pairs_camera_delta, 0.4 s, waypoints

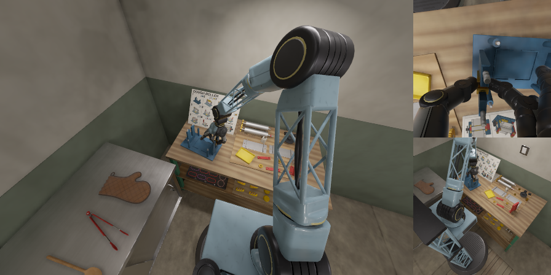R 66 26 965, -6 60 79, -87 -42 25, 13, tips 0 -18 176, 30 100 175, 0 18 177, -30 100 175. Base. Head 17 52. Camera 1774, 1 -62 -79

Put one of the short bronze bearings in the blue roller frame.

position x=-1 y=+26 z=+33 rotation rx=+0.2 ry=+0.0 rz=+0.0 grip=-13 thumb thumb_x=+0 thumb_y=+8 thumb_z=-3 index index_x=+0 index_y=+0 index_z=+0 middle middle_x=+0 middle_y=-13 middle_z=-5 ring ring_x=+0 ring_y=+0 ring_z=+0 | head pan=-0.1 tilt=+0.0
